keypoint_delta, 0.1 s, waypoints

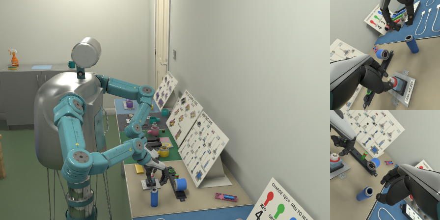R -22 787 1243, 0 100 0, 96 0 26, 28, tips 16 25 124, 24 68 125, 6 68 125. L -55 831 1425, 0 100 0, -94 0 34, 10, tips 15 -29 125, 16 -64 125, 7 -44 74. Base. Camera 920, 1 34 94, 100 -2 0

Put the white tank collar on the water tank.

R500500500496500499504500501t500499500i500500500m500501500 L500490501505500498496500501t500500500i500501500m500500500 B500500500
